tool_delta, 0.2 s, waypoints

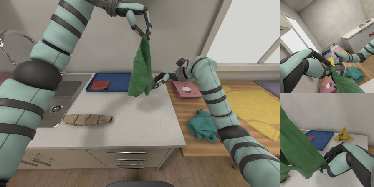R 73 286 369, -75 60 -26, -17 21 96, 17, tips 13 27 103, 18 56 105, 3 57 105. L 17 76 351, 39 89 -23, -92 37 -12, 0, tips 14 -41 102, 19 -47 106, 4 -35 102. Base. Head 0 35. Camera 1363, 0 68 73, 100 0 0

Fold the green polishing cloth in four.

Rt500500500i500499500m500499500 L500500500500500500500t504477486i497521489m501505497 B500500500
